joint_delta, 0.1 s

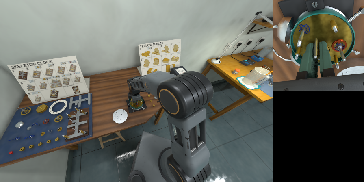R joints -46 25 109 0 45 -78, 362 309 56, 0 0 -100, -83 -55 -1, 8. Torso joints 472. Base. Head 17 52. Camera 12 189 643, 59 18 -79, 29 -96 0

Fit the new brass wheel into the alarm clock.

R500500500500500500515 B500500500
